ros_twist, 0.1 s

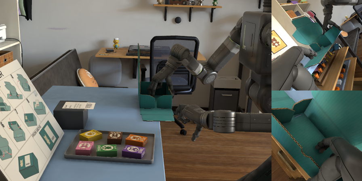R 429 -58 881, -8 -3 -100, 94 33 -9, 82, tips 15 -3 125, 24 96 126, 6 92 125, -10 41 64, -22 40 58. L 350 287 868, 33 -53 -78, -42 67 -62, 96, tips 15 12 123, 24 -106 124, 6 -106 125, -10 -40 66, -21 -39 60. Base. Camera 517 1486 1341, 2 -96 -27, -100 -3 3

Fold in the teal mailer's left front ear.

right_twist: {linear: {x: 0.000, y: 0.000, z: 0.000}, angular: {x: 0.00, y: 0.00, z: 0.00}}
right_gripper: {position: 0.083}
right_thumb: {thumb_x: 0.000, thumb_y: 0.000, thumb_z: 0.000}
right_index: {index_x: 0.000, index_y: 0.000, index_z: 0.000}
right_middle: {middle_x: 0.000, middle_y: 0.000, middle_z: 0.000}
right_ring: {ring_x: 0.000, ring_y: 0.000, ring_z: 0.000}
right_little: {little_x: 0.000, little_y: 0.000, little_z: 0.000}
left_twist: {linear: {x: 0.000, y: 0.000, z: 0.000}, angular: {x: 0.00, y: 0.00, z: 0.00}}
left_gripper: {position: 0.096}
left_thumb: {thumb_x: 0.000, thumb_y: 0.000, thumb_z: 0.000}
left_index: {index_x: 0.000, index_y: 0.000, index_z: 0.000}
left_middle: {middle_x: 0.000, middle_y: 0.000, middle_z: 0.000}
left_ring: {ring_x: 0.000, ring_y: 0.000, ring_z: 0.000}
left_little: {little_x: 0.000, little_y: 0.000, little_z: 0.000}
cmd_vel: {linear: {x: 0.000, y: 0.000}, angular: {z: 0.00}}
